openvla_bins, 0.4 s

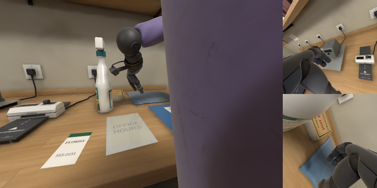R -13 -25 427, 41 81 42, -37 -28 89, 47, tips 17 10 106, 26 72 107, 7 72 107. L -275 -232 40, 0 97 23, 87 12 -48, 83, tips 17 11 104, 26 -92 107, 7 -92 107. Head -60 13. Camera 154, 0 -97 -23

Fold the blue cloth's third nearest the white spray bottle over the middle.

127 131 130 129 131 128 83 128 140 127 128 120 127 128 123 127 128 128 128 128 128 128 255 128 128 128 128 128 128 128 128 128 128 128
